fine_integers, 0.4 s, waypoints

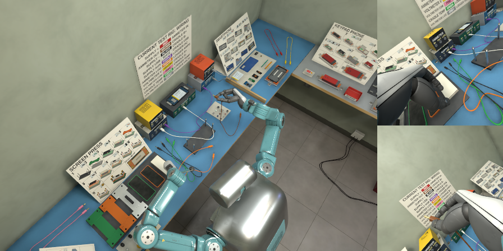R 513 -318 439, 76 63 -16, 64 -77 0, 1, tips 16 35 124, 16 57 125, 6 45 62. L 531 47 138, -3 -17 -98, -98 19 0, 13, tips 15 -27 125, 15 -66 125, 6 -44 75. Base. Camera 120 415 1474, 34 -41 -85, -78 -62 -1
51311,-31840,43930,-19828,-7116,-16880,52,1581,3528,12397,1596,5652,12534,641,4508,6247,53097,4711,13760,19054,-23208,1737,1258,1456,-2727,12477,1513,-6590,12531,635,-4380,7466,0,0,0

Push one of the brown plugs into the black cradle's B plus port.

57759,-28578,38176,-21949,-6062,-16304,18,1686,4196,12170,1657,4925,12239,637,4514,6244,53127,4715,13735,19048,-23202,1739,1292,1471,-2724,12474,1496,-6675,12532,630,-4373,7469,3,-2,1
